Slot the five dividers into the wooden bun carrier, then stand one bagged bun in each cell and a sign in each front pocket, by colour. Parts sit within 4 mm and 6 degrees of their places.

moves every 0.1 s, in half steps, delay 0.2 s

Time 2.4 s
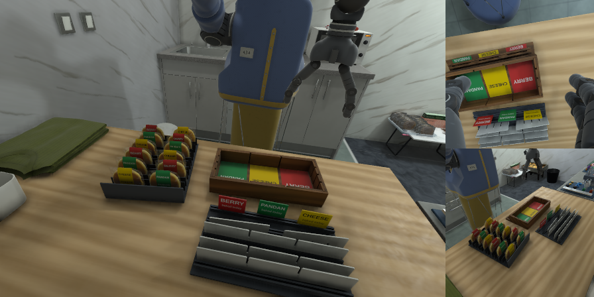C535 R574558397500600501591501458143t500416677i515582679m485582679e472444429

R468530434502526501500t500507500i500489500m500489500e491528484
R462534415500534503500t500506500i500488500m500488500e503512492
R459536408500538503500t500506500i500488500m500488500e511504495
R459534408499540502500t500507500i500488500m500488500e506518487
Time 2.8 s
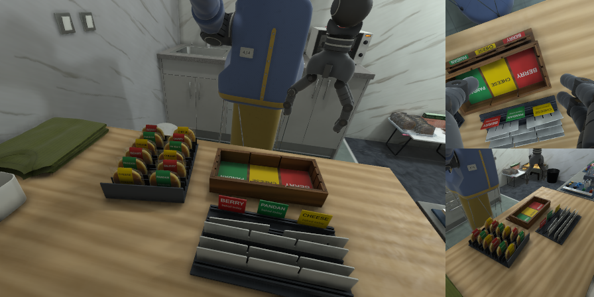C535 R569564386499600502583502444120t500426677i515569678m485569678e471450425

R458534410499540502500t500508500i500488500m500488500e500536478
R459534412500540503500t500508500i500488500m500488500e501544474
R460532414500540503500t500509500i500488500m500488500e507546473
R462532415499540502500t500509500i500488500m500488500e510548472
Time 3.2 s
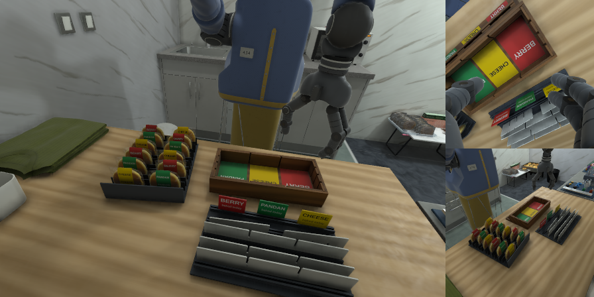C535 R559572366499600504563504423098t500435677i515555678m485555678e472453423

R462534415499540502500t500510500i500488500m500488500e511550474
R462532415499538502500t500509500i500488500m500488500
R460534414500538503500t500511500i500488500m500488500
R460534411500540503500t500512500i500488500m500488500
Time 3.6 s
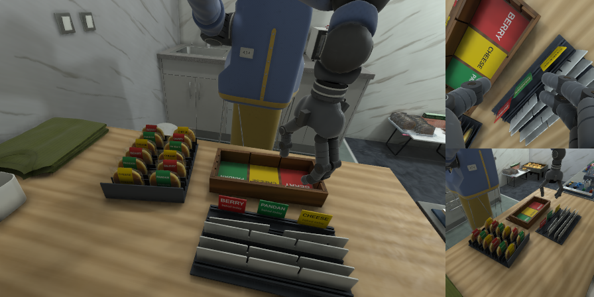C535 R550580346499600506535506407069t500447677i515539678m485539678e474465416

R458536407500540503500t500512500i500488500m500488500e535562471
R455538400499540502500t500512500i500488500m500488500e545564471
R455542397499538502500t500512500i500489500m500489500e559572471
R455544400499536502500t500512500i500495500m500495500e572584470
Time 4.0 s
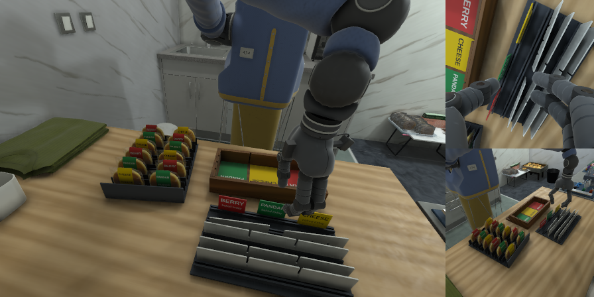C535 R540588326500600508507508401041t500461677i515525678m485525678e481477411

R460548411499532502500t500512500i500495500m500495500e586586472
R472546436499524502500t500512500e571568482
R485538462497514500500t500502499i500496499m500496499e550550488
R493520485497506500500t500508496i500492497m500492497
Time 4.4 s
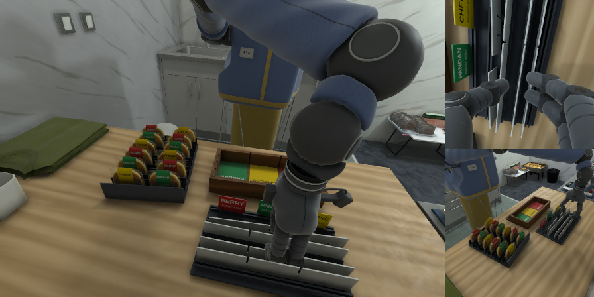C535 R532597309502600509486510401022t500474677i515518678m485518678e492489406

Rt500503499i500498499m500498499
Rt500509498i500495499m500495499
Rt500513496i500492497m500493497
Rt500513495i500491496m500491496
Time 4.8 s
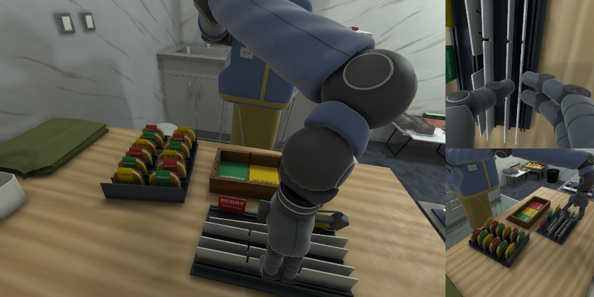C535 R531601305502600509482509402009t500481675i515513676m485513676e497495405

Rt500495503i500506502m500506502
R501498506
hold
hold
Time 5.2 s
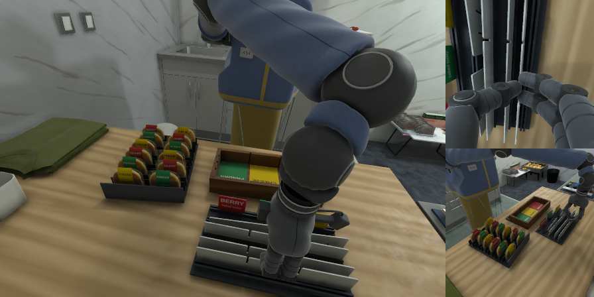C535 R531601305502600508482509402000t500488674i515510676m485510676e497495405

hold
R503504500
R505512496
R504522498
R502528501
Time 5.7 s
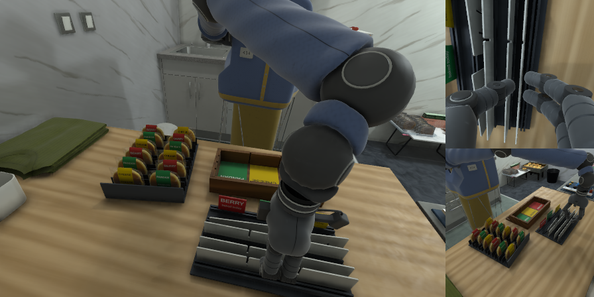C535 R531601305502600508482509402012t500481677i515516678m485516678e497495405

R499528504
R499520504
R500508503
R502502504
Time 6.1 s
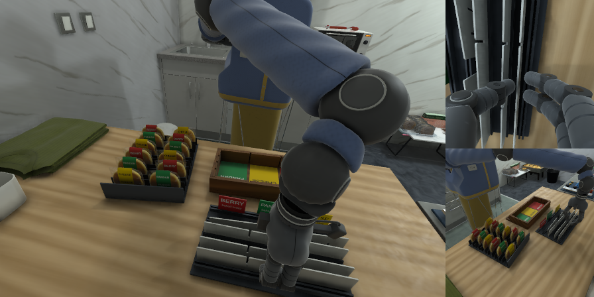C535 R531608305502600508482509402013t500481677i515516678m485516678e498500404

hold
hold
hold
Rt500505500i500495500m500496500
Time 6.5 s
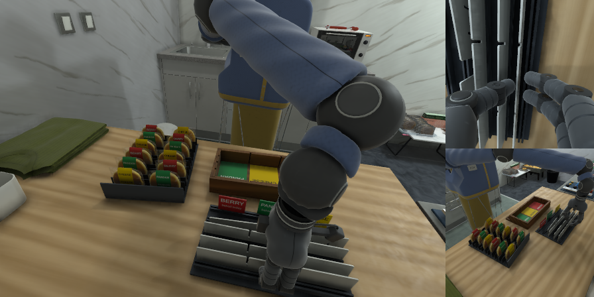C535 R531609305502600508482509402012t500482677i515516678m485516678e498500404

hold
Rt500505500m500495500
Rt500505500i500495500m500495500
Rt500505500i500495500m500495500
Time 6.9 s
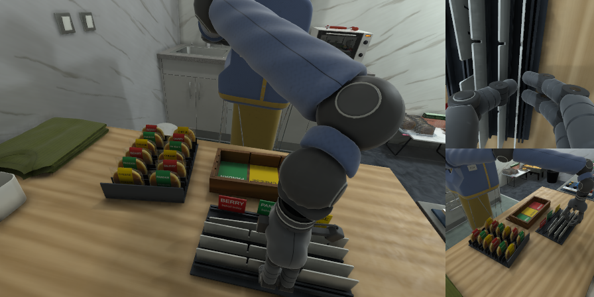C535 R531609305502600508482509402004t500486677i515512678m485513678e498500404

Rt500502500i500495500m500495500
Rt500504498i500497499m500497499
Rt500512494i500492496m500492496
Rt500520490i500486493m500487493
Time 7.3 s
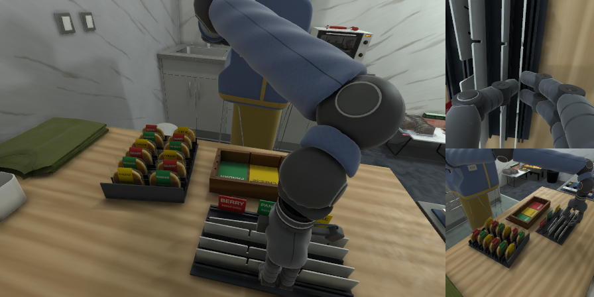C535 R531608305502600508482509402000t500487677i515510679m485510679e498500404

Rt500521489i500485492m500486492
R500486503i500484493m500485493
R500464503
R499438504
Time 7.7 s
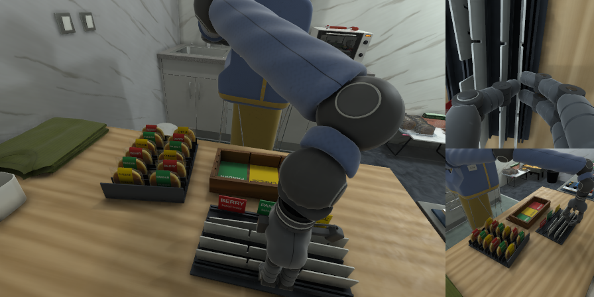C535 R531609305502600508482509402000t500490676i515509678m485509677e498500404

R499418504
R501418513500492500500
R506434523500476500500e498446513
R507458542500456500500
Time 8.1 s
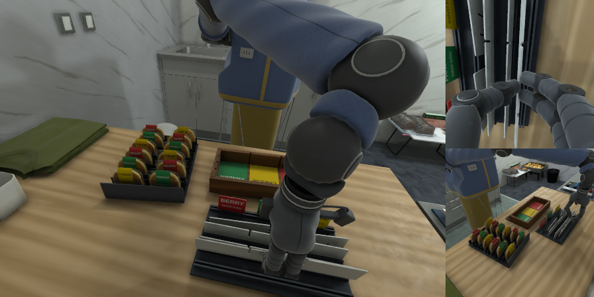C535 R531594305502600508484508402000t500490676i515509678m485509677e498491406

R510474558497440500500
R512486567497430498500
R510488566497428498500e454440524
R511492561500428497500e468446524
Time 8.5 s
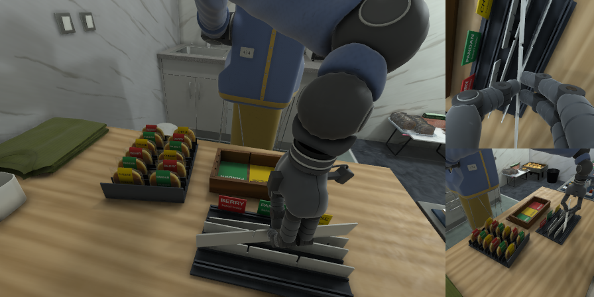C535 R533588314499600506516506402000t500490676i515509678m485509677e492479409

R510496558500428497500e474452523
R511496554500428497500e477456523
R509496553499428494500e478460521
R512494552501428496500e482460522
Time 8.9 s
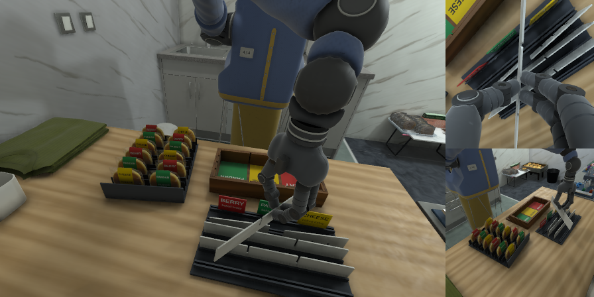C535 R535587327498600503569504428000t500490676i515509678m485509677e481463416

R509496553501430496500
R510496551501430496500e474482513
R509498550501428496500e475486512
R508498547501428496500e487478515
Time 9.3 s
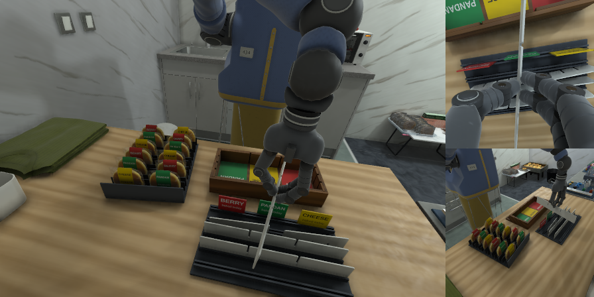C535 R537587338499600502596501471000t500490676i515509678m485509677e477455421

R510496549501428496500
R512496552502430497500
R510494551504430498500
R510496551504428498500e501480513
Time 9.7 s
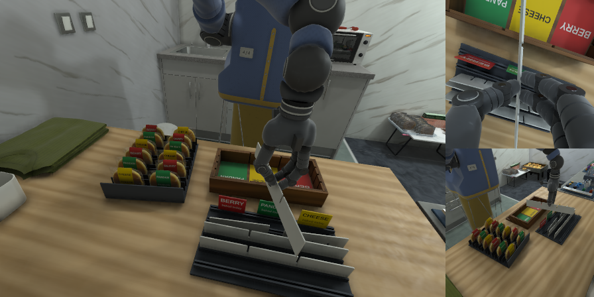C535 R538587346501600501599499517000t500490676i515509678m485509677e475450424

R512496552503428495500e493488510
R511498554505428496500e499484512
R511498557504428498500e515474518
R514500561504428498500e520474517
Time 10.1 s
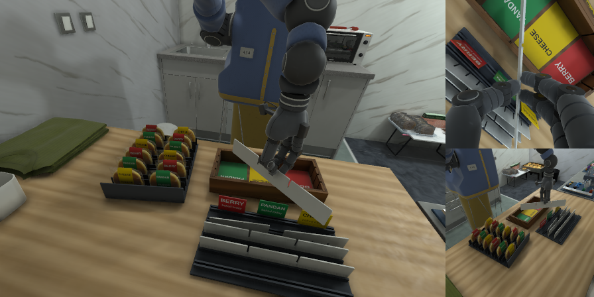C535 R541586358502600505573496568000t500490676i515509678m485509677e474443429

R516506565504428498500e505490506
R513514558504436501500e502502497
R508526545504446501500i500484492e515506493
R506524526503464500500e518504495
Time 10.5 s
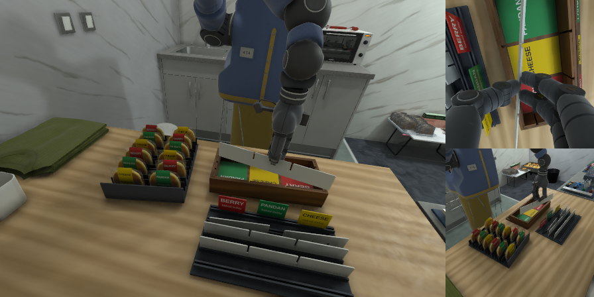C535 R543588370500600507535494593000t500490676i515509678m485509677e476439432

R505512513
R504500505500496500500
hold
hold
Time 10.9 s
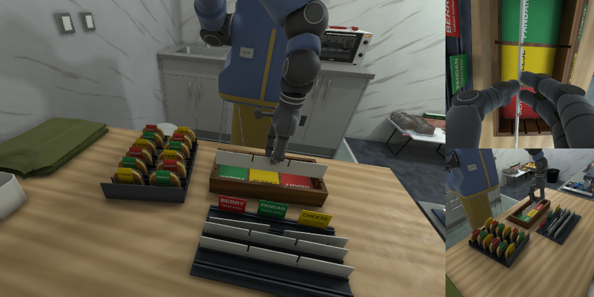C535 R544592375498600508515492599000t500490676i515509678m485509677e478439432

R499498494499502502500
R497500490499504502500
R497502493
R500504500
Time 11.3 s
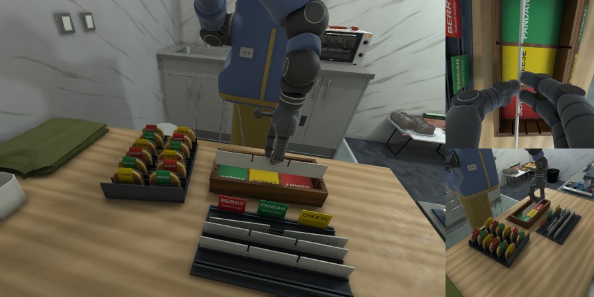C535 R543592374498600508515493599000t500490676i515509678m485509677e479439432

R502506501499500502500e498514489
R503510502e491522484
R506510502e488528482
R507510500e488528482
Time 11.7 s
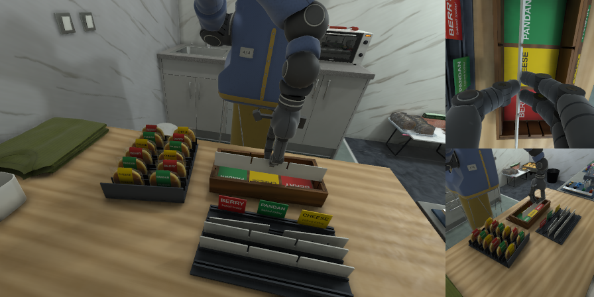C535 R543594373497600507516493598000t500490676i515509678m485509677e478441430

R504514501
R502518501500500497500
R500524503
R498528503500500497500
